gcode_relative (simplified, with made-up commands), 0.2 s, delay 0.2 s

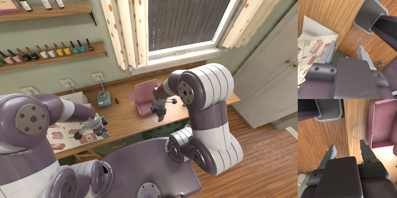R 290 -173 202, -1 0 -100, 100 8 -1, 70. L 287 165 202, 1 0 -100, -94 -34 -1, 65. Base. Camera 10 -24 817, 55 -18 -81, -31 -95 0

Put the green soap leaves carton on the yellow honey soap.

T1 G91 G1 X-0.1 Y0.5 Z0.1
T2 G91 G1 X-0.1 Y0.5 Z-0.1
M100 (base) 0.8 63.2 0.0
